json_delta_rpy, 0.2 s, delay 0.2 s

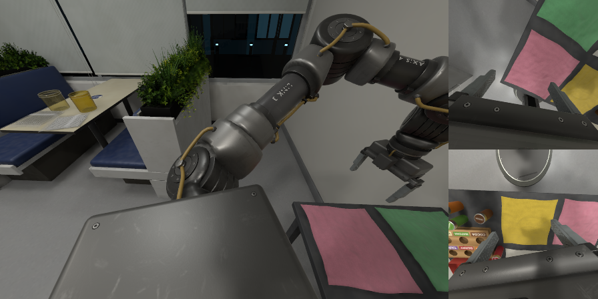R 375 -95 227, 0 0 -100, 0 100 0, 110. L 576 265 205, 0 0 -100, 0 -100 0, 110. Base. Head 77 40. Camera 70 83 577, 17 75 -64, 98 -22 0

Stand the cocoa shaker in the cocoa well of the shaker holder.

{"base": {"forward": 3.4, "left": -0.1, "turn_left": -4.6}}
